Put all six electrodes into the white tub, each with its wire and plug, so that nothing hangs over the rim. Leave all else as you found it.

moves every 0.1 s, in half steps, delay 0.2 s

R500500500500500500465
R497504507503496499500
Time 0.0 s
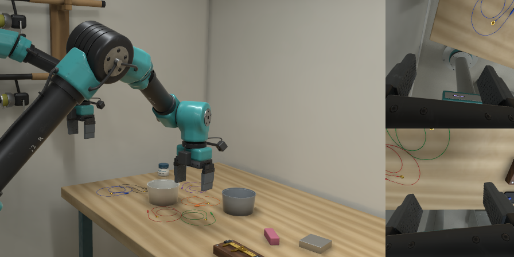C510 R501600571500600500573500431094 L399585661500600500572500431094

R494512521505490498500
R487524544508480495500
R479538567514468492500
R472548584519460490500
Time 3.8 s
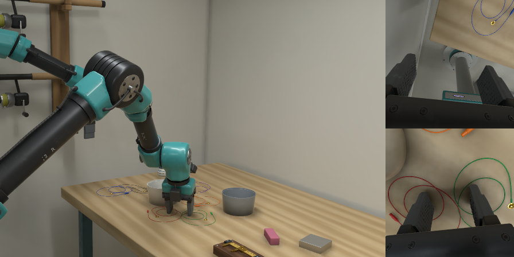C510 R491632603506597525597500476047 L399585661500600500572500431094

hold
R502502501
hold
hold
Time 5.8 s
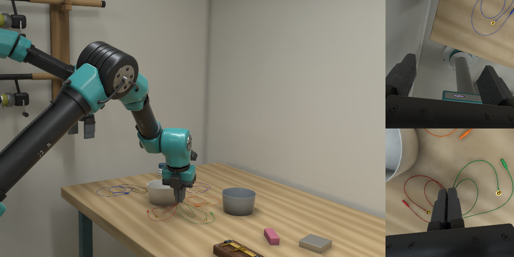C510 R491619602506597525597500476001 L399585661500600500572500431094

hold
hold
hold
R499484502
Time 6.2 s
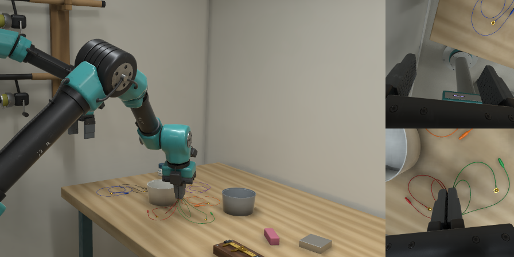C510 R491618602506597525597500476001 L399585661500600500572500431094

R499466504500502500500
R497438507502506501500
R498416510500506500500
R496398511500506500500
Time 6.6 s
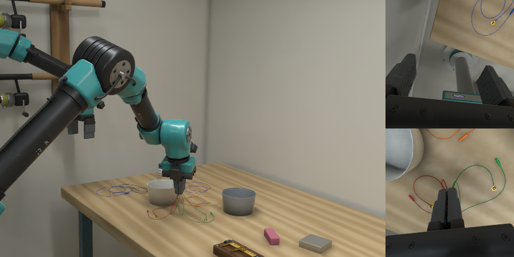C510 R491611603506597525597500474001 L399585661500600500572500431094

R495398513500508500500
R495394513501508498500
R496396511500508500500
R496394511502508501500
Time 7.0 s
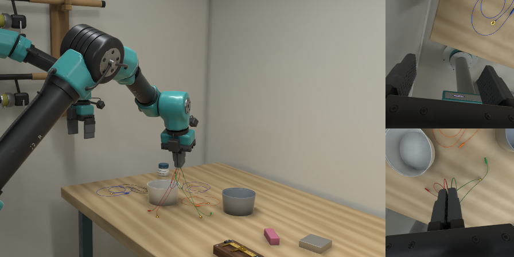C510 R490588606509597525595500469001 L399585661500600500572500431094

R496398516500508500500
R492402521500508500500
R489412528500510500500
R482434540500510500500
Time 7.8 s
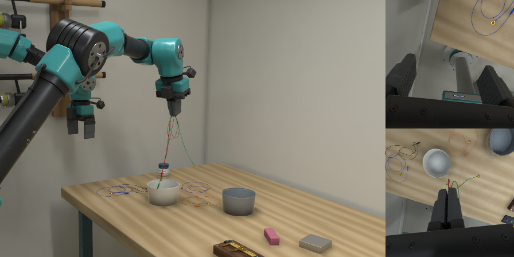C510 R484554619512596524590500456001 L399585661500600500572500431094

R480498546502506501500
R483498539500506500500
R485498533500504500500
R490500526500502500500
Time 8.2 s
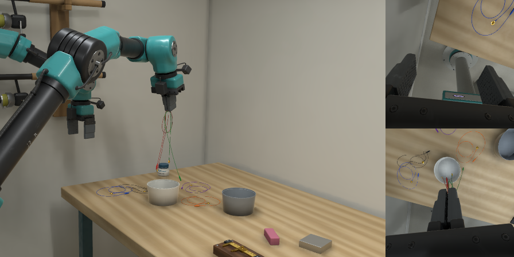C510 R480553629513596524588500452001 L399585661500600500572500431094

R491498518500502500500
R495500513
R497498507
hold
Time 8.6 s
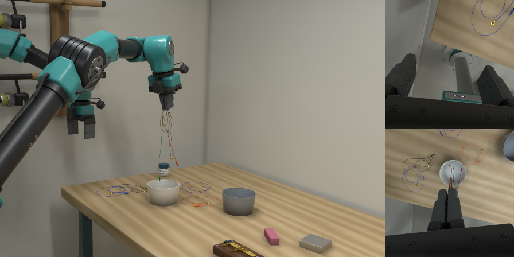C510 R478553634513596524587500451001 L399585661500600500572500431094

hold
hold
hold
hold
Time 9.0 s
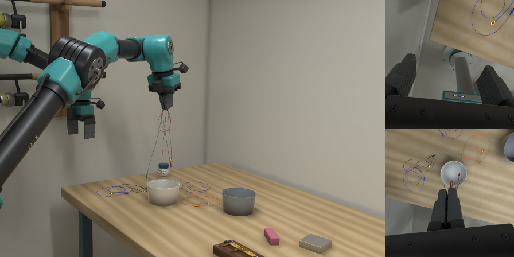C510 R478553634513596524587500451001 L399585661500600500572500431094

hold
hold
hold
hold
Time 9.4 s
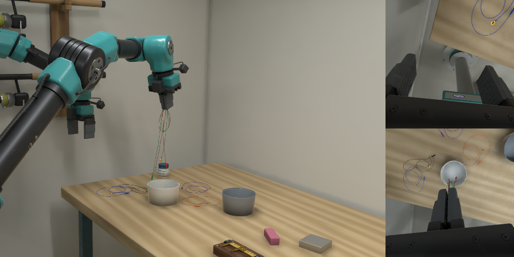C510 R478553634513596524587500451001 L399585661500600500572500431094

hold
hold
R502508501
R505516498
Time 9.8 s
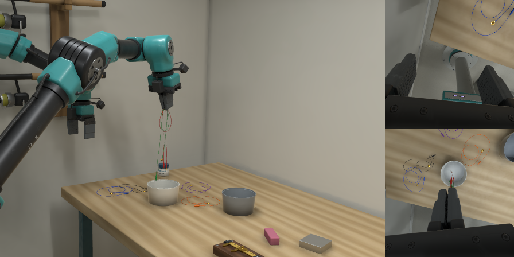C510 R478553634513596524587500451001 L399585661500600500572500431094

R508528495500502500500
R511538493
R511546493
R512548492
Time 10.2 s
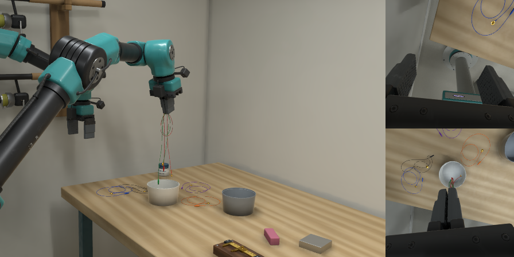C510 R480559633513596524587500450001 L399585661500600500572500431094

R508550495
R506550496
R504548491
R503548482
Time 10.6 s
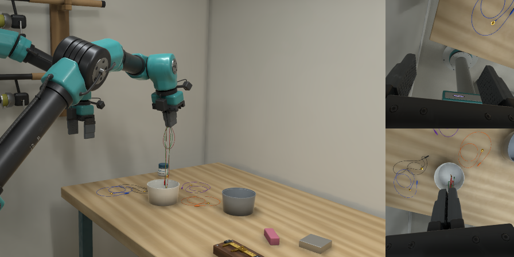C510 R482570632514596524587500450001 L399585661500600500572500431094

R491544479
R478538485
R468536494
R467536502
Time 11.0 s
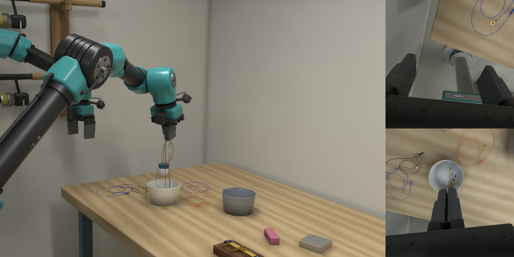C510 R480580628514596524587500450001 L399585661500600500572500431094

R470536512
R474536522
R482536530
R492536533
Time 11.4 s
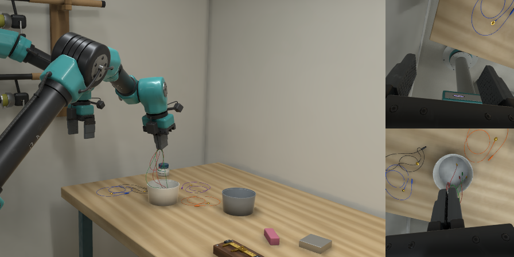C510 R473588631514596524587500450001 L399585661500600500572500431094

R502536535
R511536532
R522538526
R530536518
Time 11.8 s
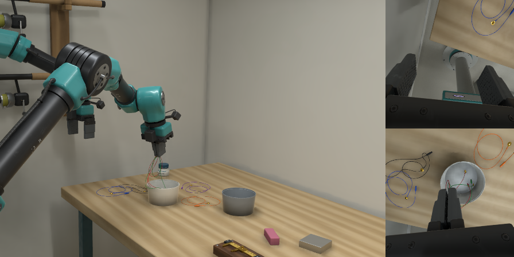C510 R473596638513596523587500450001 L399585661500600500572500431094

R534536506
R536536496
R531536486
R526536478
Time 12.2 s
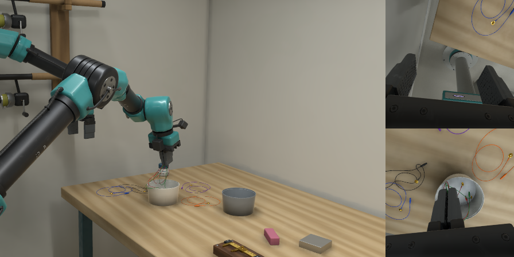C510 R480604640513596524587500450001 L399585661500600500572500431094

R516536470
R506538468
R492538471
R480538480
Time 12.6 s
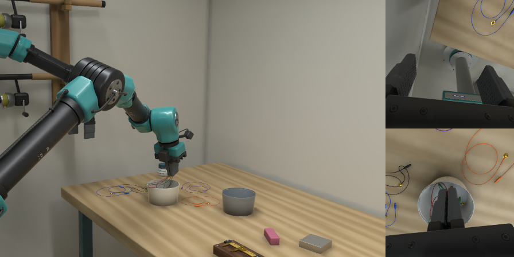C510 R484612634513596524587500450001 L399585661500600500572500431094

R475536493
R476538506
R482532513
R491526512
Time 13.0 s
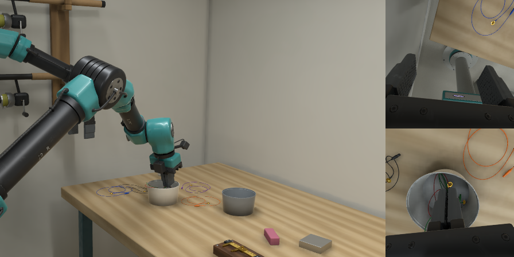C510 R479620632514596524587500450001 L399585661500600500572500431094

R496516509
R500510506
hold
hold
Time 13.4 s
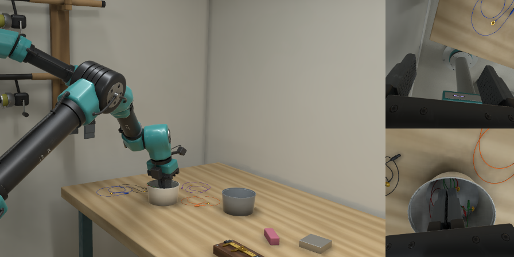C510 R478624634513596524587500450001 L399585661500600500572500431094

R500500500
hold
hold
hold
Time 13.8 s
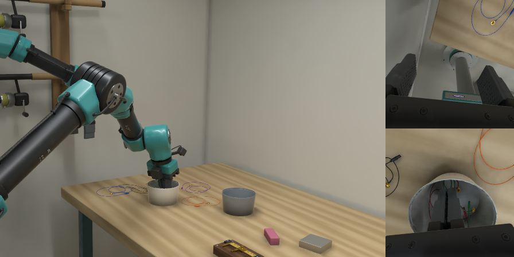C510 R478624634513596524587500450001 L399585661500600500572500431094

hold
hold
hold
hold
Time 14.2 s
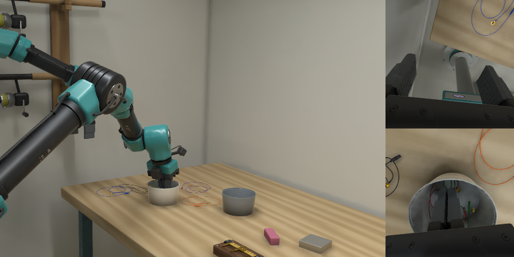C510 R478624634513596524587500450001 L399585661500600500572500431094

hold
hold
R502492501501504498500
R502482501501512498500
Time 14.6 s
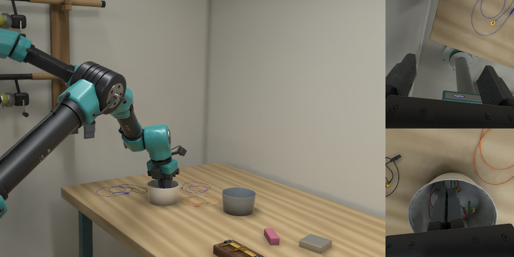C510 R478624634513596524587500450001 L399585661500600500572500431094

R504470500500522500500
R508460501500530500500
R509456504500534500500
R511458506500534500500
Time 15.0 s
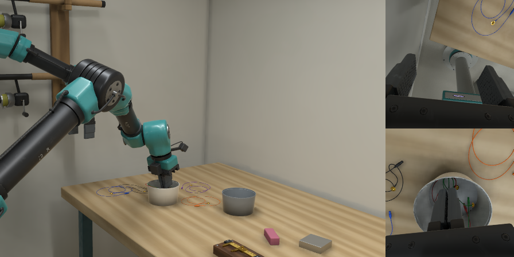C510 R479618634518596522578500437001 L399585661500600500572500431094

R514462509500536500500
R515466512500536500500
R515472512500534500500
R511478511500528500500
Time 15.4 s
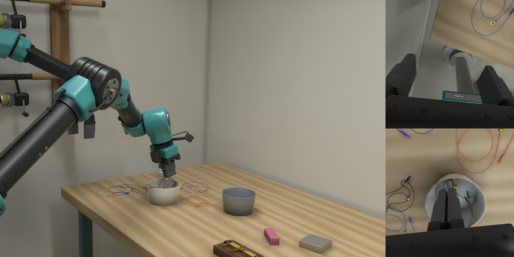C510 R482610636523596516558500419001 L399585661500600500572500431094

R508484507500520500500
R505490504500512500500
R504496501
hold
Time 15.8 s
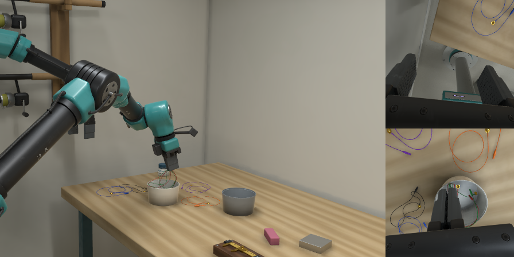C510 R484606638525596512544500410001 L399585661500600500572500431094

hold
hold
hold
hold
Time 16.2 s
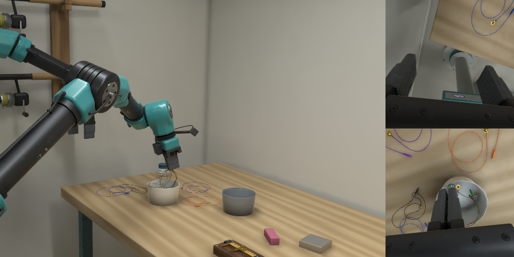C510 R484606638525596512544500410001 L399585661500600500572500431094

hold
hold
R501498498501504496500
R503496497504508491500
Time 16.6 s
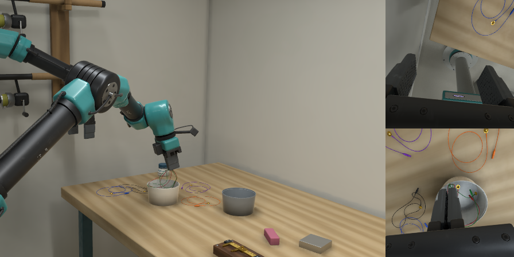C510 R484606638525596512544500410001 L399585661500600500572500431094

R505494493504512484500
R508492490506518479500
R509490488510522474500
R507492488508522473500
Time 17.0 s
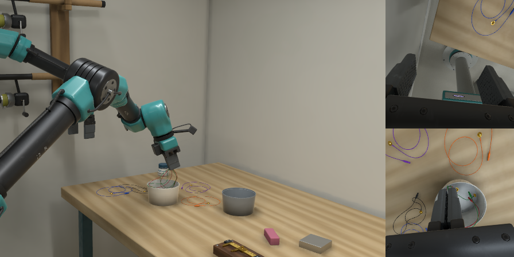C510 R485604637537592512535498406001 L399585661500600500572500431094

R507492488508522473500
R507496488508522473500
R502510488507524481500
R500526489504524489500
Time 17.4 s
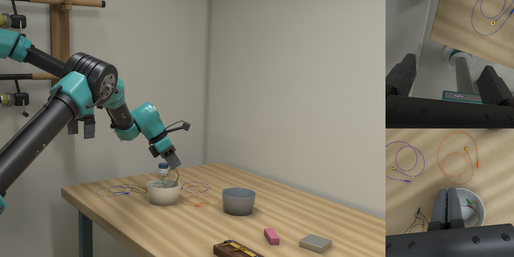C510 R487603634554583510521499402001 L399585661500600500572500431094

R497536490502522494500
R495540492500520500500
R492540493500516506500
R489540494500512511500
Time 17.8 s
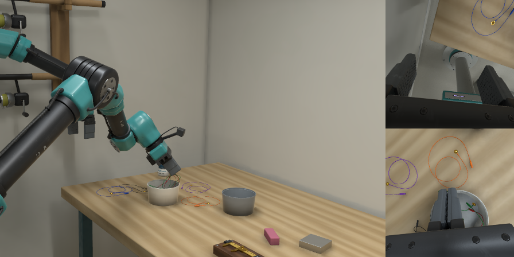C510 R486610632561579501501500400001 L399585661500600500572500431094

R487536495501510515500
R484536496499508519500
R486530497501508520500
R488524498503506516500
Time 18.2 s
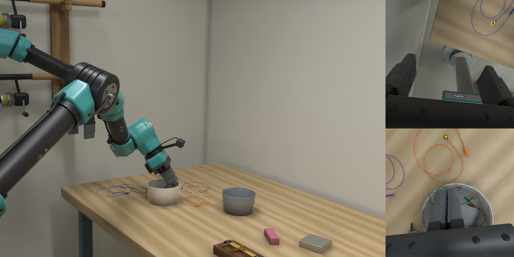C510 R483618630552585497493500400001 L399585661500600500572500431094

R493518497500504511500
R494512498499502508500
hold
hold
